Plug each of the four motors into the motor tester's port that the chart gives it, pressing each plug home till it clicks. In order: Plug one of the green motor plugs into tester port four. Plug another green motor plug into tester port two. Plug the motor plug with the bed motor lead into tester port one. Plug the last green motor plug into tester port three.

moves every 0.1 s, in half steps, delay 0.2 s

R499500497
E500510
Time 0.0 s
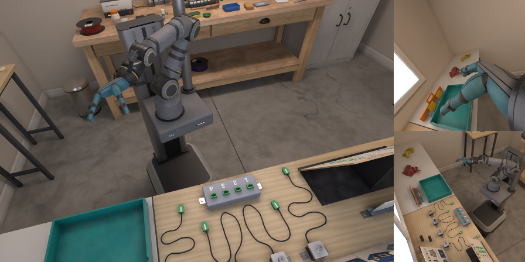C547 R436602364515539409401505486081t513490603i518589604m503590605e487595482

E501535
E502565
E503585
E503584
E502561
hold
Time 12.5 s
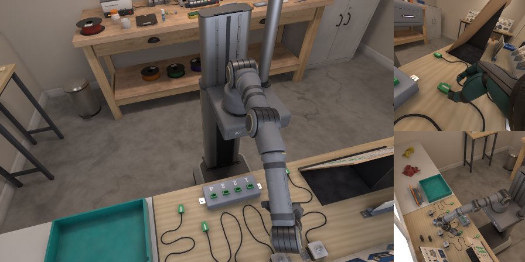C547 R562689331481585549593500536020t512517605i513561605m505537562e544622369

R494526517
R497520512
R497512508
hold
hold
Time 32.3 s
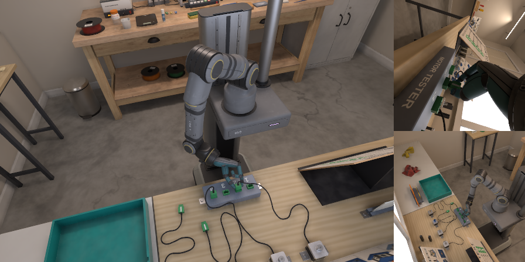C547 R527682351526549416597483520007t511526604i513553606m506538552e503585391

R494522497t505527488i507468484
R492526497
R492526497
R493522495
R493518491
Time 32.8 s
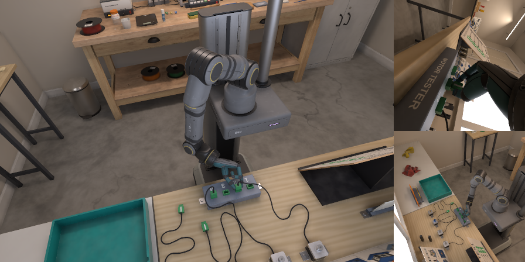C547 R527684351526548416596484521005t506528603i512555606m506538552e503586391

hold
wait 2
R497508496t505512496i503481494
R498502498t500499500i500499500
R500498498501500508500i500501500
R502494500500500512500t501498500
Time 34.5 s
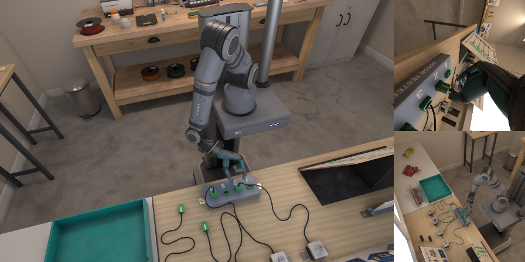C547 R528675355518566427597499523020t511517604i513563606m505537560e516569400

R572410503572502519500
R570426503564502516500
R556448501551502512500
R542466501537502509500
R524482499522502505500
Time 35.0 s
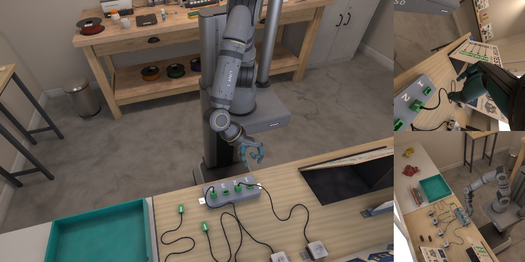C547 R540657358507594467597501524020t513517605i513562606m505537562e533558417

hold
hold
R500500500
R500500500
hold
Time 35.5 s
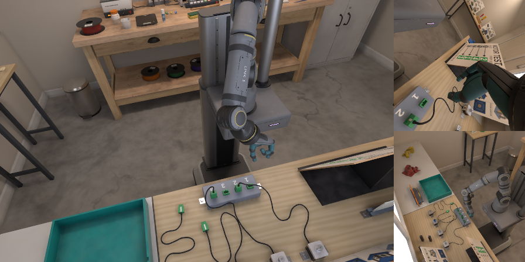C547 R545652359503598483597501523020t513517605i513562606m505537562e534558417

hold
hold
R500500498
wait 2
B500498500
B500492500
B500483500
B500472500
B500463501
B500454501
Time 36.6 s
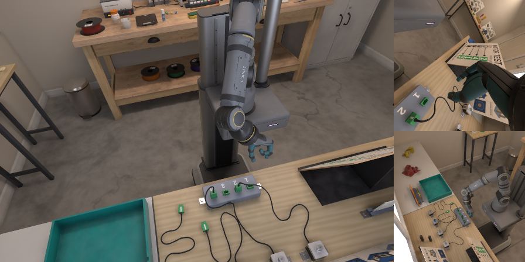C547 R543652358503598483597501523020t513517605i513562606m505537562e532558417

B500447501
B500440501
B500434501
B500430501
B500426501
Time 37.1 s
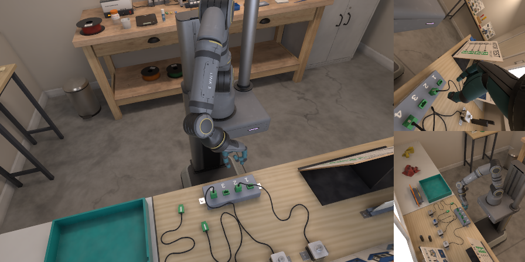C547 R521652353503598483597501523020t513517605i513562606m505537562e509558411

B500424501
B500423501
B500425501
B500426501
B500429501
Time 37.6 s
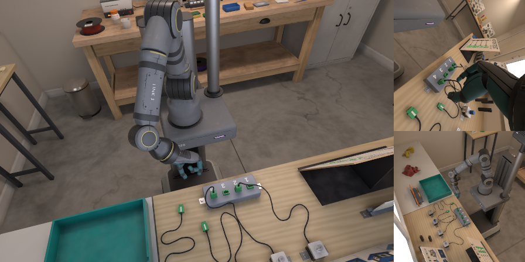C547 R485652345504598483597501524020t513517605i513562606m505537562e474558403

B500434501
B500440501
R504500501 B500446501
B500453501
B500462501
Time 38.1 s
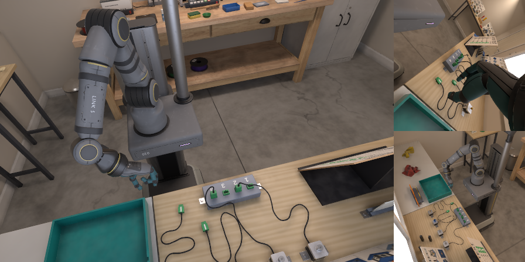C547 R452652336504598483597500524020t513517605i513562606m505537562e441558395

B500471500
B500481500
B500491500
hold
hold
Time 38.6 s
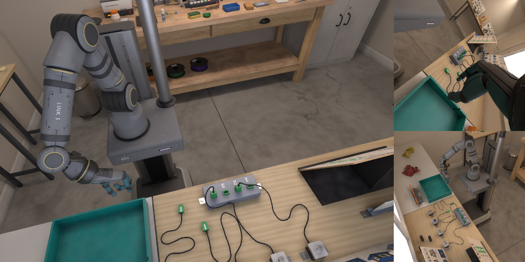C547 R435653332504598483597500524020t513517605i513562606m505537562e423558391

hold
R498500498
hold
hold
R513504494504500501500
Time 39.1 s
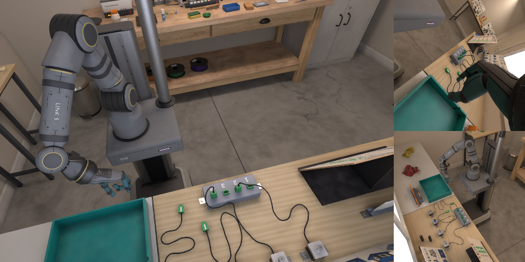C547 R435653332504598483597501524020t513517605i513562606m505537562e423558391

R530508488508500503500
R558516478518500504500
R585524467525498508500
R613532457533498509500
R634540450537498509500
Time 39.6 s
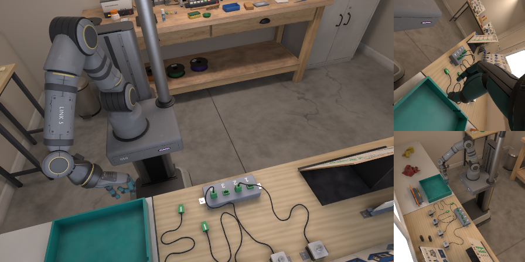C547 R440654330502599488597501524020t513517605i513562606m505537562e423558388

R645546447541498510500
R649552448543498510500
R648558450543498510500
R646564449543500512500
R642574453543500512500
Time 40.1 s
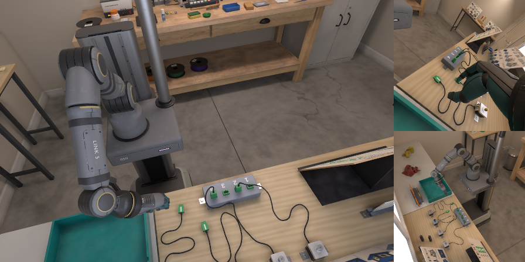C547 R466662321495599515596501527020t513517605i513562606m505537562e431568369

R633584458541498512500
R614590467537498509500
R592588476531500506500
R562574488524500505500
R537558495516500502500
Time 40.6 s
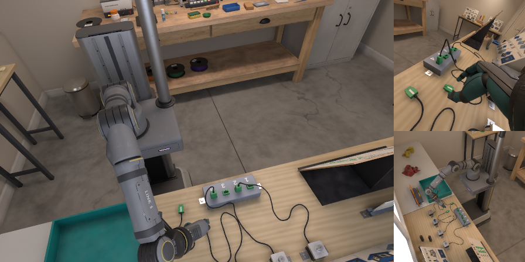C547 R492677314487589543596501528020t513517605i513562606m505537562e447598350

R516534498508500501500
hold
hold
hold
R498500500
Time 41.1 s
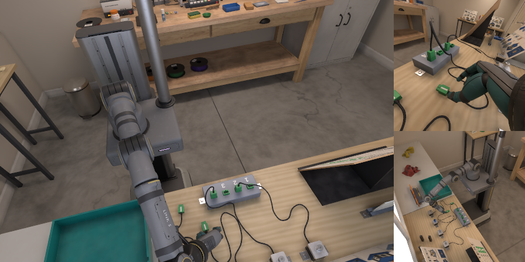C547 R499687313485585551596500528020t513517605i513562606m505537562e452624347

hold
R498504502
R495510507
R492520513500498500500
R489528519500496500500
R489534521
R491534523
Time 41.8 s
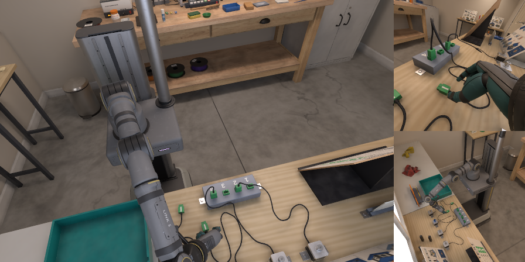C547 R499688314485585551596500528020t513517605i513562606m505537562e452623347

R491530519
R494522515
R495516509
hold
hold
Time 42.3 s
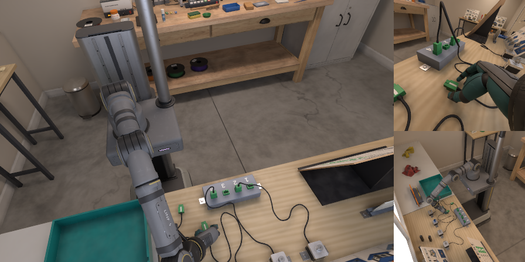C547 R497695318484585551596500530020t513517605i513562606m505537562e452620347

hold
Rt499505500i500495500
hold
Rt499506500i500494500
Rt499506500i500494500
Rt499506500i500494500
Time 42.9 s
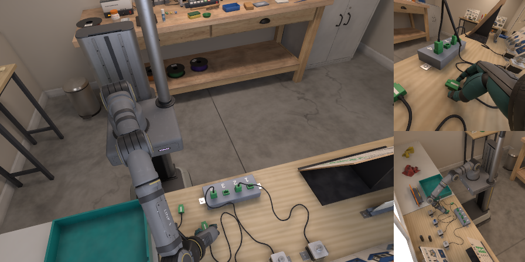C547 R497695318484585550596500530016t514519605i513560606m505537562e452620347

Rt499506499i500493499
Rt499506499i500492499
Rt499502499i500496499
Rt500510497i501489497m500500499
Rt501518494i503481493m500500497
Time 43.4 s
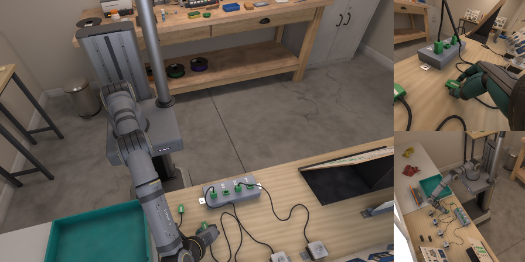C547 R497695318484585551596500530009t514525605i513555606m505537562e452620347

Rt502524491i504476490
Rm500500497
Rm500500497
hold
Rm500500497
